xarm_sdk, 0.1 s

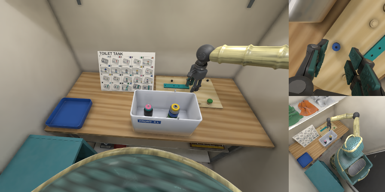R 741 -135 161, 0 -1 -100, 85 53 -1, 46. Base. Camera 126 20 703, 63 17 -75, 26 -97 0
arm.set_servo_cartesian([740.6, -135.4, 160.9, -179.6, 0.2, 122.2])
arm.set_gripper_position(350)
base.move(0.0, 0.0, 0.0)

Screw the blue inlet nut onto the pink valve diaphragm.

arm.set_servo_cartesian([751.3, -147.3, 124.3, -179.6, 0.2, 131.0])
base.move(0.1, 0.0, 0.0)
